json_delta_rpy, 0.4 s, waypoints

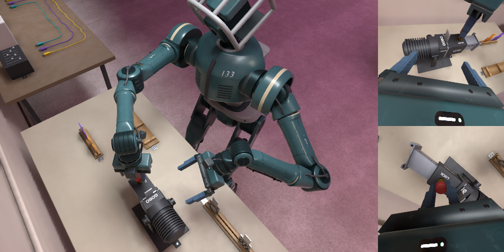R 558 25 200, -1 0 -100, -61 79 1, 26. L 479 171 221, 66 -48 -58, -59 -81 0, 109. Base. Camera 751 418 1008, -46 -39 -79, -65 76 0

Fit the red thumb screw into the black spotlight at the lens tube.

{"right": {"position": {"x": -0.3, "y": -0.9, "z": -9.5}, "grip": 0.00}, "left": {"position": {"x": -0.6, "y": -0.2, "z": 0.2}}, "base": {"forward": -0.1, "left": 0.1, "turn_left": 0.0}}
